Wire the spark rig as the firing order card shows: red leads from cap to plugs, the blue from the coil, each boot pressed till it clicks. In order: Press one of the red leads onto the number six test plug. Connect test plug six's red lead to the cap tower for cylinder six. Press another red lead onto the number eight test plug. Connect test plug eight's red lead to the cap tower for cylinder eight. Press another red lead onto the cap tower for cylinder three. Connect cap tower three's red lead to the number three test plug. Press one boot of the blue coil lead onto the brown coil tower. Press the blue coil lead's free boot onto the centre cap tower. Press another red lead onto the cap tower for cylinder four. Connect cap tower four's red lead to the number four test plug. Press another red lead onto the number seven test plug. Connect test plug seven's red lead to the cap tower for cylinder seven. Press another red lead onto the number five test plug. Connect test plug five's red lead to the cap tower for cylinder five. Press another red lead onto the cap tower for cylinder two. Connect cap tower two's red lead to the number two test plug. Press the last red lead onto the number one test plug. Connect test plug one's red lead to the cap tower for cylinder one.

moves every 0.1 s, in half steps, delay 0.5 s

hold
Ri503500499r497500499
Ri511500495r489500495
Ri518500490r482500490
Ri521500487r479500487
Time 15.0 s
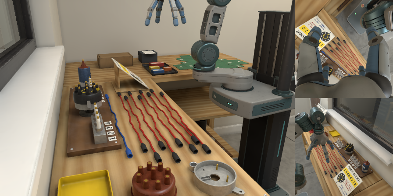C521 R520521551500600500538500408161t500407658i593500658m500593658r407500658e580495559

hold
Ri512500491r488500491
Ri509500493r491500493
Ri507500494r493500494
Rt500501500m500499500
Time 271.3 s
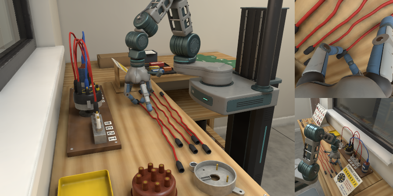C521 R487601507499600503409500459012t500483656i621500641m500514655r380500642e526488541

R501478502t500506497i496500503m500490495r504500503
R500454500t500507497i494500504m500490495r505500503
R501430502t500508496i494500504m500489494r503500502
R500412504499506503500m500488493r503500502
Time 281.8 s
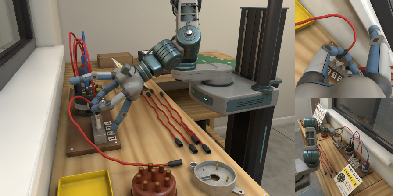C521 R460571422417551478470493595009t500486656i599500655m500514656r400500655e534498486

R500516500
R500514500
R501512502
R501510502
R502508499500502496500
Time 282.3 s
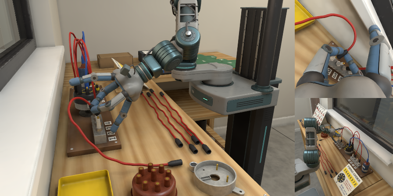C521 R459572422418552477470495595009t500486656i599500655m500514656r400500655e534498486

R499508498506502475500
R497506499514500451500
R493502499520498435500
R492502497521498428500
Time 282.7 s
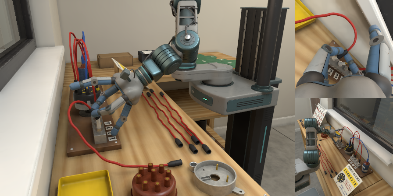C521 R459575422418552477470495595009t500486656i599500655m500514656r400500655e534499485

R495502498517498439500
R497502499511498459500
R505502502501498497500
R511504504492500530500e527492520
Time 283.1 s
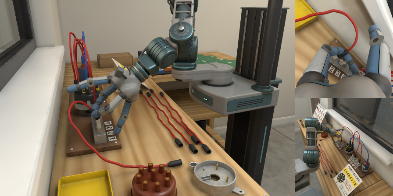C521 R459575422427565480471496596009t500486656i599500655m500514656r400500655e531497488

R519508507485500556500
R521508508482500569500
R519506507485500561500
R513508505489498543500
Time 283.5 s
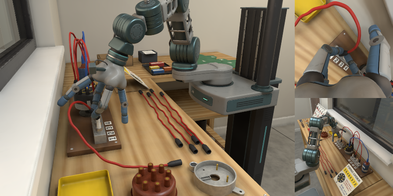C521 R459575422460591489469498595009t500486656i599500655m500514656r400500655e522498487

R506510504494500520500
R504512503499500507500
hold
R501508502
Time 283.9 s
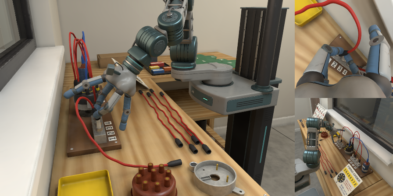C521 R461576422432571481470497595009t500486656i599500655m500514656r400500655e530497489

hold
hold
hold
hold
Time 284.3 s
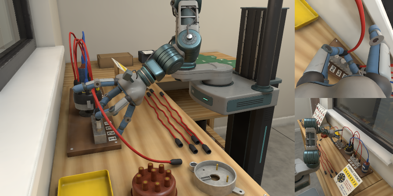C521 R462576423419555477470496595009t500486656i599500655m500514656r401500655e534499486

hold
R499506503500502500500t500511494i499500500
R500506500497510499500t500505497m500491495r499500499
R499504498496520495500t500499500i501500500m500501500r499500500
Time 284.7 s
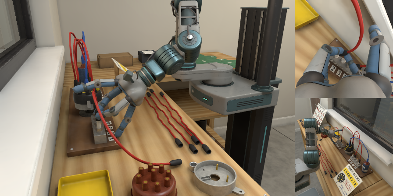C521 R462577423420555477470496595009t500486656i599500655m500514656r402500656e534499486

R498502496493528495500t500498500i501500500m500503500r499500500
R496500497490534494500t500498500m500503500
R496498495490536494500r499500499
R497496495490536494500r500500499
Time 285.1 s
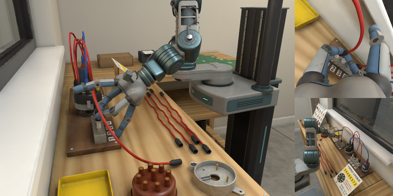C521 R462577423420555478471496596009t500486656i598500655m500514656r402500656e534499486

R501496497491532495500
R501496497494526496500
R500498500496514497500
hold
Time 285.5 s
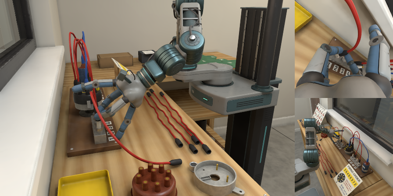C521 R462577423419558490489502599015t500483657i599500655m500517656r402500656e535502479

Rr500500501
hold
hold
Rt500499501i525500483m500497501r475500482
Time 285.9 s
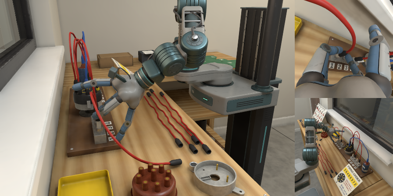C521 R462576422421561505512508599016t500483657i599500655m500518656r402500656e535506471

R500500500
Rm500497501r480500485
Rm500496500
Rm500495500
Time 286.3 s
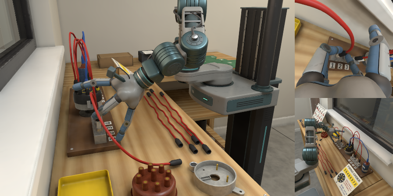C521 R462576422421561506514509599017t500482657i599500655m500518656r401500656e535506470

Rt500510495i499500500m500487493r502500501
Rt500519490i496500503m500475483r504500504
Rt500525484i493500506m500466473r507500506
R500498500i493500505r507500505
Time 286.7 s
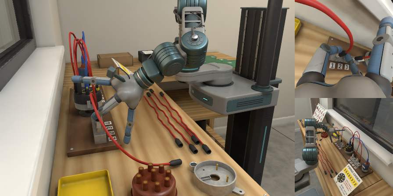C521 R462576422421561506514509599016t500481658i621500641m500515658r379500641e535506470

R500494500t500523486i493500505m500466474r507500505
R500488500t500522487i493500505r507500505
R502478499i493500505r507500505
R502472499i493500505r507500505
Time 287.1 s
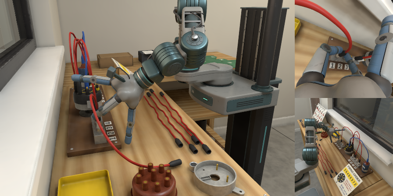C521 R462576422421561506514509599011t500483657i621500640m500513657r378500640e535506470

R500468500t500517491i493500504m500472480r507500504
R506462499t500511495i493500504m500479487r507500504
R535458494t500509496i492500504m500483490r508500504
R566462490i492500504r508500504
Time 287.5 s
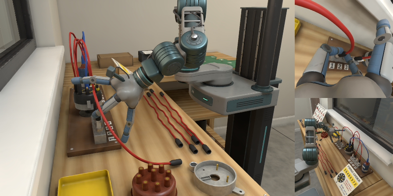C521 R461575422421561506514508599009t500485656i613500647m500512657r387500646e535506471

R589464486t500511495m500482489
R594468488t500514493m500478486
R592470494t500516491m500474483
R581470503501500502500t500518490m500471480e548476499
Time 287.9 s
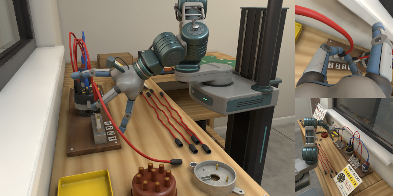C521 R462568422421561506514509599010t500484656i605500652m500512657r395500652e536503472

R547478520508490512500t500520488m500468476e536470511
R513486536516480524500t500522487m500465473
R486488560517476527500t500520488m500468476
R478486579516476524500t500514493i498500501m500476484r502500501
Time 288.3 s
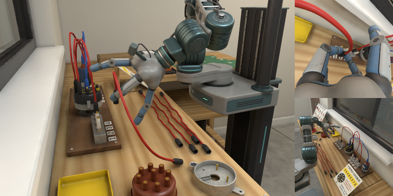C521 R479561420421561505513509599010t500484657i597500656m500513657r402500656e545500472

R474480594508490507500t500510496m500481489
R470476603497508490500
R467474607490524478500t500513493i501500500m500478486r499500500
R465476603487530473500t500516491m500475483
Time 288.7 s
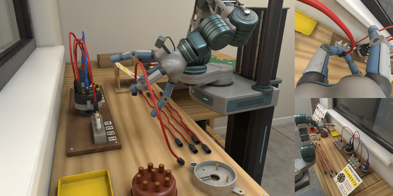C521 R490556423416554502505504600009t500484656i597500656m500512657r403500656e553494475

R449488584490524478500t500519489m500471480
R432502561494514487500t500520488m500468476
R422514537t500515492i499500500m500475483
R423520519t500510496i498500500m500482489r501500500
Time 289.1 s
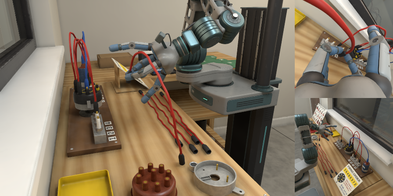C521 R484552442412548498497499600010t500483657i596500657m500512657r404500657e548488494

R427522510t500512494i499500500m500478486
R431520509498500501500t500516492i501500500m500475483
R435520509t500519489m500472480
R437520508t500521488m500469478r499500500
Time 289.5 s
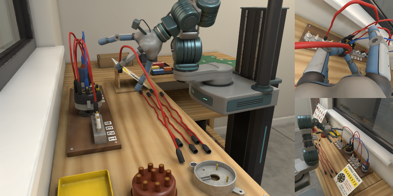C521 R474549460421560507513506599009t500485656i597500656m500512657r403500656e541484509

R442522508t500523485m500467475
R452524505
R470524503
R487522500r500500499
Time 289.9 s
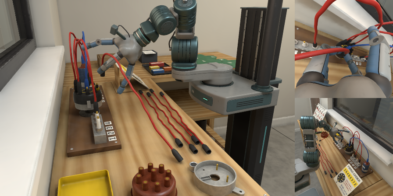C521 R458554464421561508515505599009t500484657i596500656m500512656r404500656e536485510

R497514499t500520488m500469478
Rt500514492i499500500m500477485r502500500
Rt500509496i498500500m500485491r503500501
Rr501500501
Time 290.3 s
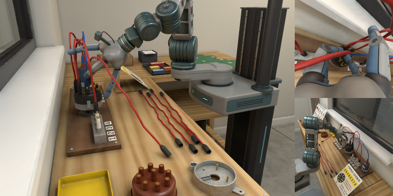C521 R446559466421561508515506599008t500485656i597500656m500512656r403500656e530487508

Ri501500500m500484491
R503500501r499500500
R504502503
R504506503
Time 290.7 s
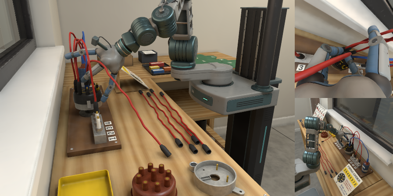C521 R444562466421560508514506599008t500485656i597500657m500512656r403500656e529488506

R501510502
R500510500
R500510500
R500510500
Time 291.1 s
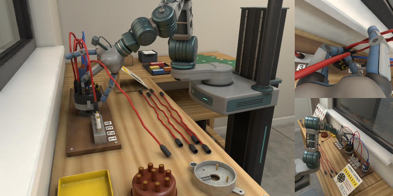C521 R444562466421561508514506599009t500484656i596500656m500512656r404500657e529488506

R500510500
R501508502
R499506503
hold
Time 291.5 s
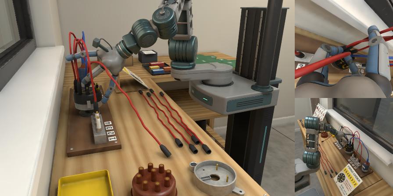C521 R445564466421561508514506599009t500484656i597500656m500512656r404500657e529488506

R500502500
hold
hold
hold
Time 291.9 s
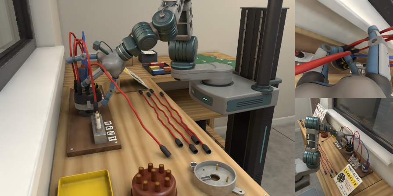C521 R445566466421560508514506599009t500484656i597500657m500512656r404500657e529489505

hold
R500508500t500512494i501500499m500482489r499500499
R500516500t500513493m500480488
R501522502
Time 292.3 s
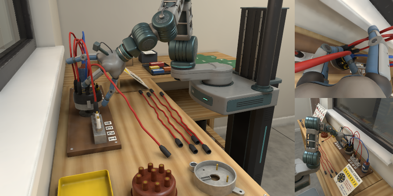C521 R445566466421561508514506599009t500484656i597500656m500512656r404500657e528489505

R500526500t500515492m500477485r499500500
R500530500t500518490m500473481
R504528498t500521487m500469477
R508524498t500523485m500466474
